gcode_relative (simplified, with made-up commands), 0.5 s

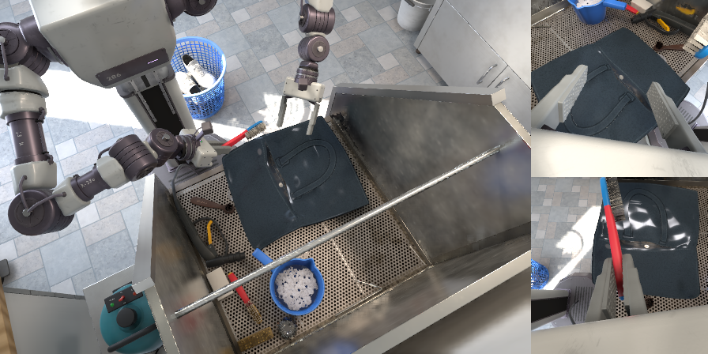R 355 140 231, -1 73 -69, 96 19 19, 10. L 373 345 206, 59 -55 -59, -76 -61 -20, 85. Camera 811 48 1142, -34 15 -93, 45 89 -2

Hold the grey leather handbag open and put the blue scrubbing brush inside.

T1 G91 G1 X-22.3 Y-0.7 Z-12.5 A4.6 B10.4 C-15.5 S0.0
T2 G91 G1 X32.6 Y3.4 Z-56.2 A1.5 B8.9 C17.4 S85.2
